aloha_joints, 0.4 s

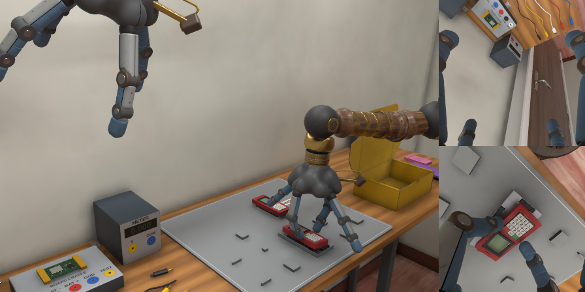R joints 56 47 -102 117 49 -96 -5, 519 -111 53, -1 9 -100, 38 92 8, 41, tips 0 -31 179, 146 0 158, 0 30 179, -146 0 157. L joints -43 106 81 117 -82 -76 -87, 705 408 502, 48 14 -87, -87 19 -45, 195, tips 0 110 179, 110 0 179, 0 -110 179, -110 0 179. Torso joints 470. Camera 229 787 606, 50 -80 -34, -85 -53 1
[-0.746, 1.855, 1.416, 2.038, -1.435, -1.318, -1.526, 1.00, 0.000, 0.110, 0.179, 0.110, 0.000, 0.179, 0.000, -0.110, 0.179, -0.110, 0.000, 0.179, 0.973, 0.820, -1.775, 2.042, 0.858, -1.671, -0.092, 0.21, 0.000, -0.031, 0.179, 0.146, 0.000, 0.158, 0.000, 0.030, 0.179, -0.146, 0.000, 0.157, 0.470]

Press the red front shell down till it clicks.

[-0.746, 1.855, 1.416, 2.038, -1.435, -1.318, -1.526, 1.00, 0.000, 0.110, 0.179, 0.110, 0.000, 0.179, 0.000, -0.110, 0.179, -0.110, 0.000, 0.179, 0.973, 0.820, -1.775, 2.041, 0.858, -1.669, -0.094, 0.18, 0.000, -0.027, 0.179, 0.146, 0.000, 0.158, 0.000, 0.026, 0.179, -0.147, 0.000, 0.157, 0.470]
